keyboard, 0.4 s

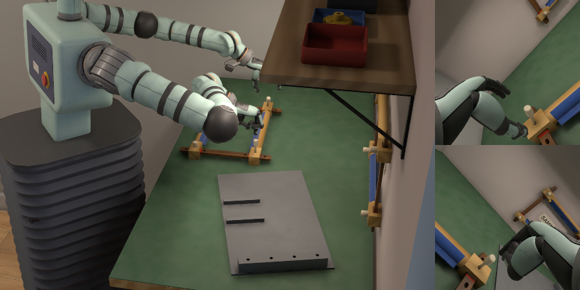R 102 981 1646, 26 97 -4, 95 -26 -16, 0, tips 17 37 68, 14 41 105, 5 37 63. L 161 982 1940, 25 97 -2, -96 25 15, 64, tips 13 -3 105, 19 -77 106, 5 -80 105. Base. Camera 1084, 0 53 85, 100 1 0

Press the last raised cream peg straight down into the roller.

R> a1 f27 w1 L> f2 s7 i5 q2 j3 x30 thumb 0 -9 0 index 0 15 0 middle 0 15 0
